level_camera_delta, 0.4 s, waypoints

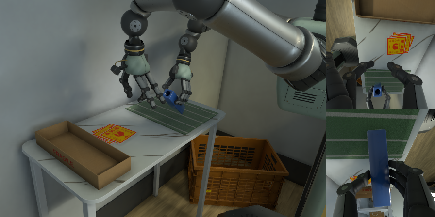R 69 404 983, -18 92 -34, 84 -4 -54, 35, tips 0 -28 144, 23 24 146, 0 24 146, -23 24 146. L -73 322 798, 2 100 10, -78 -5 63, 30, tips 0 25 145, 23 -103 129, 0 -23 147, -23 -101 130. Base. Camera 516, 3 41 91, 100 -6 0

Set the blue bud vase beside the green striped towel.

R525529545543505473486t500521493i500488497m500490497r500489497 L500500500500500500501t500500500i500499500m500500500r500498499 B500500500
